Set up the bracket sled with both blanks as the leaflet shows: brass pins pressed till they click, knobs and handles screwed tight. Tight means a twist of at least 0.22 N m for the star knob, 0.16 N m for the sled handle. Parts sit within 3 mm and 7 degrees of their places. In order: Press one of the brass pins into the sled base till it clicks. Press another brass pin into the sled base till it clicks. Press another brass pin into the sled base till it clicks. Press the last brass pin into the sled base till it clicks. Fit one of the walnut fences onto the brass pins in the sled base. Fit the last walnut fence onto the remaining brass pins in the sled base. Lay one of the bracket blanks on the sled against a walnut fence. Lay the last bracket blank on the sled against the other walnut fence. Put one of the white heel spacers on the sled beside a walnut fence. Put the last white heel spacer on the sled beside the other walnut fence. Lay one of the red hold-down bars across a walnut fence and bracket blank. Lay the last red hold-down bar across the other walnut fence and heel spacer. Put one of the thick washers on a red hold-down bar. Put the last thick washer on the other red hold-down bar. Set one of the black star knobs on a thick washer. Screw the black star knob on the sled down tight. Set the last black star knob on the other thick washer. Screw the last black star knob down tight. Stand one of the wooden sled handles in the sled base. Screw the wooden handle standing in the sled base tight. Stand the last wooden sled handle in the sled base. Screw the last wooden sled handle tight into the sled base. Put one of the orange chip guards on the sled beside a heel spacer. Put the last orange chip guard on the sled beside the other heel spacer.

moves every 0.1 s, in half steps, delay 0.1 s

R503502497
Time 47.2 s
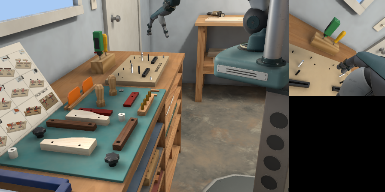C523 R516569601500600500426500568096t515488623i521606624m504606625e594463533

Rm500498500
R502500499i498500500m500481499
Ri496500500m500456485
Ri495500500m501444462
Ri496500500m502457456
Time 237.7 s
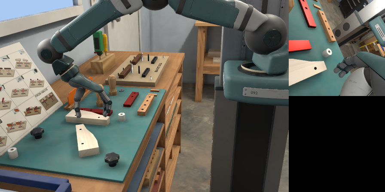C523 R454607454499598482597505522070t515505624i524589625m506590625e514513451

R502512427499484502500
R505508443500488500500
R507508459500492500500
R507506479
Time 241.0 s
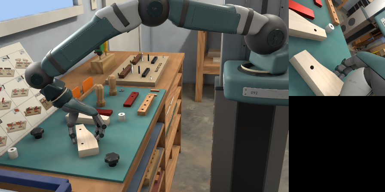C523 R453616435501598482593506536051t515511625i524576625m507579625e512521440

Rt502527495i499490498m499488497
Rt502527495i499488498m500488497
Rt502528494i499486497m500486496
hold
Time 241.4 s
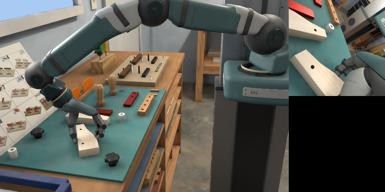C523 R453616435501598482593506536048t515515624i524577625m506578625e512521440

hold
R506470500497496503500
R506442500491490505500
R504438501486480508500
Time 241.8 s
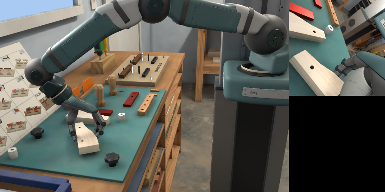C523 R453612435500598480592508538047t515515624i524576625m507578625e513519440

R502452501482474509500
R501460502480472510500
R501464502480470512500
R501468502483470513500
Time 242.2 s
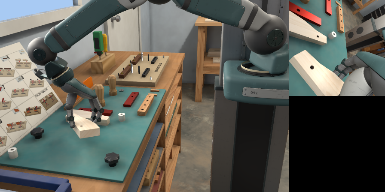C523 R452602435498594466582520553047t515515624i524576625m507578625e517507442

R501470502483470513500
R498472501485470513500
R498474501485470513500
R498476501487468512500
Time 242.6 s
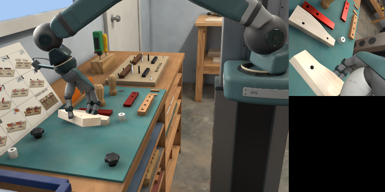C523 R451596435498589455568534565047t515515624i524576625m507578625e522499444

R499478502487468512500
R499482502487468514500
R499484502489468513500
R499484502489466513500
